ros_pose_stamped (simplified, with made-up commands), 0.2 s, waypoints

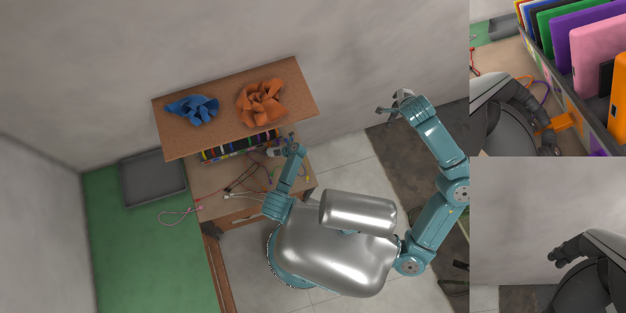R 472 -23 654, 0 0 -100, 100 0 0, 96, tips 15 -12 123, 21 106 124, 4 106 125. L 415 393 21, 37 32 -87, 64 -77 -1, 0, tips 16 -38 106, 19 -57 108, 6 -44 74. Base. Camera -167 205 1653, 27 21 -94, 39 -92 -9
right_pose: {position: {x: 0.4715, y: -0.0235, z: 0.6542}, orientation: {x: -0.707, y: -0.708, z: 0.001, w: 0.000}}
right_gripper: {position: 0.0960}
right_thumb: {thumb_x: 0.0150, thumb_y: -0.0120, thumb_z: 0.1231}
right_index: {index_x: 0.0212, index_y: 0.1056, index_z: 0.1243}
right_middle: {middle_x: 0.0040, middle_y: 0.1063, middle_z: 0.1253}
left_pose: {position: {x: 0.4147, y: 0.3934, z: 0.0206}, orientation: {x: -0.910, y: -0.326, z: -0.239, w: 0.092}}
left_gripper: {position: 0.0000}
left_thumb: {thumb_x: 0.0161, thumb_y: -0.0383, thumb_z: 0.1061}
left_index: {index_x: 0.0185, index_y: -0.0568, index_z: 0.1080}
left_middle: {middle_x: 0.0064, middle_y: -0.0440, middle_z: 0.0744}
base: {forward: 0.0000, left: 0.0000, turn_left: 0.000}

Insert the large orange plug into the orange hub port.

right_pose: {position: {x: 0.4723, y: -0.0227, z: 0.6540}, orientation: {x: -0.707, y: -0.707, z: 0.002, w: 0.000}}
left_pose: {position: {x: 0.4219, y: 0.3992, z: 0.0215}, orientation: {x: -0.909, y: -0.330, z: -0.239, w: 0.093}}
left_thumb: {thumb_x: 0.0175, thumb_y: -0.0417, thumb_z: 0.1062}
left_index: {index_x: 0.0187, index_y: -0.0560, index_z: 0.1076}
left_middle: {middle_x: 0.0064, middle_y: -0.0439, middle_z: 0.0744}
base: {forward: 0.0002, left: 0.0000, turn_left: 0.000}
